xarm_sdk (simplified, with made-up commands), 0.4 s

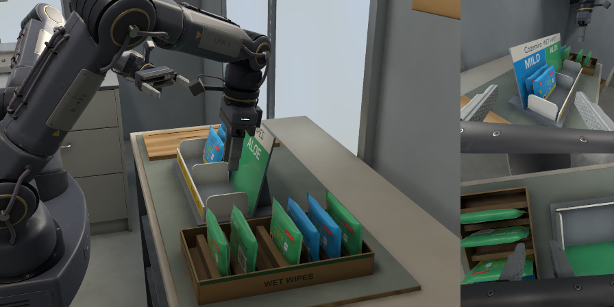R 472 -74 197, -15 3 -99, 4 100 2, 34. L 441 456 203, 46 -87 -19, -88 -47 0, 110. Base. Camera 234 -1009 611, 23 90 -38, 97 -25 -2
right.set_servo_cartesian([472.2, -73.8, 197.3, 178.8, -8.6, 178.0])
right.set_gripper_position(263)
left.set_servo_cartesian([440.7, 456.3, 202.8, 179.7, -78.9, -61.8])
left.set_gripper_position(848)
base.move(0.0, 0.0, 0.0)

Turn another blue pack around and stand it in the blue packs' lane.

right.set_servo_cartesian([503.2, -117.8, 181.3, 180.9, -11.2, 210.1])
left.set_servo_cartesian([441.0, 456.5, 202.6, 179.6, -78.9, -61.7])
